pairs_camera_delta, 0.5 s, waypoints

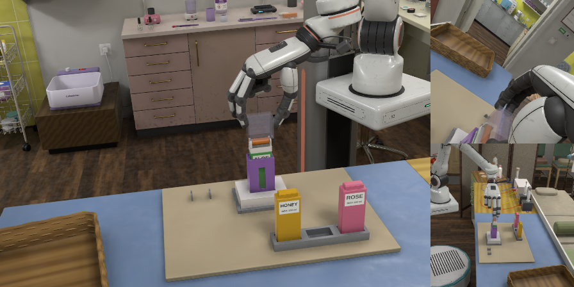R 104 -56 1159, -13 90 41, -99 -7 -15, 53, tips 22 30 176, 34 105 178, 9 105 178, -14 61 79, -31 59 72. Base. Camera 1516, -7 -90 -44

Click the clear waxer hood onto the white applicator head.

position x=-1 y=+13 z=+7 rotation rx=-0.5 ry=-0.1 rz=-0.1 grip=-15 thumb thumb_x=+3 thumb_y=+31 thumb_z=-8 index index_x=-2 index_y=-16 index_z=-3 middle middle_x=-1 middle_y=-14 middle_z=-4 ring ring_x=+0 ring_y=+0 ring_z=+0 little little_x=+1 little_y=+0 little_z=+1 | base forward=+0 left=+0 turn_left=+0.0
